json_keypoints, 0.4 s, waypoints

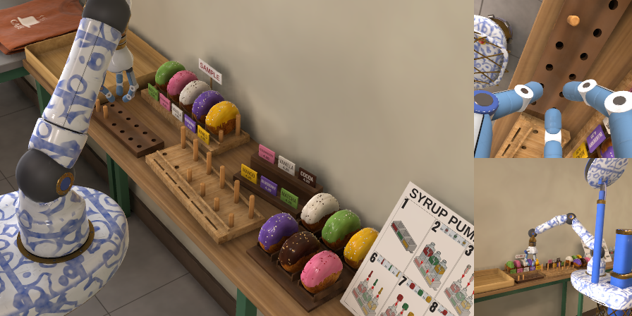R 417 364 132, 0 0 -100, 100 -6 0, 24, tips 0 -20 146, 17 10 146, -18 10 146. Base. Camera -319 -1092 1170, 49 62 -61, 80 -60 3
{"arm": {"points": [417.6, 364.7, 252.3, 395.0, 365.8, 132.3, 439.3, 363.0, 132.2], "thumb": [0.0, -20.2, 146.4], "index": [17.3, 10.0, 146.3], "middle": [-17.6, 10.3, 146.0]}, "base": [0.0, 0.0, 0.000]}

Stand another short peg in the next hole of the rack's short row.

{"arm": {"points": [410.7, 434.0, 214.8, 388.3, 435.8, 94.8, 432.8, 433.1, 94.8], "thumb": [0.0, -19.4, 146.3], "index": [17.1, 10.0, 146.3], "middle": [-17.0, 10.2, 146.0]}, "base": [0.1, 0.0, 0.000]}
